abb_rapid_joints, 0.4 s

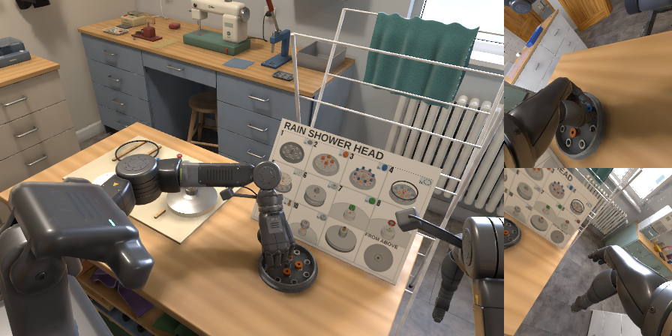R joints 109 49 -58 88 -100 97 -158, 557 -277 255, 0 0 -100, 97 24 0, 96, tips 15 -12 123, 21 106 124, 4 106 125, -13 107 122, -28 104 102. L joints 99 28 -87 73 125 -83 -76, 517 72 26, 0 0 -100, 50 86 0, 2, tips 15 -35 125, 15 -61 126, 7 -44 69, -10 -41 61, -21 -40 55. Torso joints 190. Base. Camera 61 -323 748, 57 58 -58, 73 -68 3
T_ROB_R: MoveAbsJ [109.3,48.9,-57.7,87.7,-100.5,96.8,-157.5], vmax, fine, tool0;
T_ROB_R: g_MoveTo 96.0;
T_ROB_R: Set_thumb [14.9,-12.0,123.1];
T_ROB_R: Set_index [21.1,105.6,124.2];
T_ROB_R: Set_middle [4.0,106.3,125.3];
T_ROB_R: Set_ring [-12.5,106.7,121.6];
T_ROB_R: Set_little [-28.1,104.4,102.2];
T_ROB_L: MoveAbsJ [99.5,27.6,-87.3,73.0,125.4,-83.0,-76.2], vmax, fine, tool0;
T_ROB_L: g_MoveTo 2.1;
T_ROB_L: Set_thumb [14.7,-35.3,125.1];
T_ROB_L: Set_index [15.4,-61.1,125.7];
T_ROB_L: Set_middle [6.7,-43.8,69.2];
T_ROB_L: Set_ring [-10.1,-40.6,61.2];
T_ROB_L: Set_little [-21.5,-40.0,55.4];
Set_torso [189.8];
Set_base [0.0,0.0,0.0];

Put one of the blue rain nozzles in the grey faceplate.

T_ROB_L: MoveAbsJ [99.6,28.1,-87.2,73.5,125.4,-83.3,-75.9], vmax, fine, tool0;
T_ROB_L: g_MoveTo 0.0;
T_ROB_L: Set_thumb [16.6,-40.3,123.1];
T_ROB_L: Set_index [15.8,-56.7,124.6];
T_ROB_L: Set_middle [6.6,-43.7,69.8];
T_ROB_L: Set_ring [-10.5,-41.1,61.9];
T_ROB_L: Set_little [-21.1,-40.0,55.3];
Set_base [-0.1,-0.1,0.0];
